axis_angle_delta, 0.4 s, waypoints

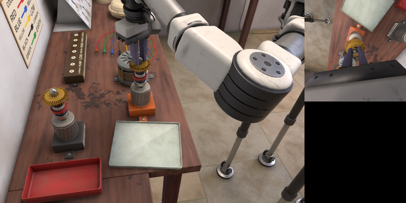R 625 -158 203, 0 0 -100, 91 40 0, 17. Camera 785 413 609, -24 -68 -70, -95 32 1

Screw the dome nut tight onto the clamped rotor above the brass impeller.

position: 0.0 0.0 0.1; rotation: -0.45 0.40 -0.80 0.5; gripper: 2.8
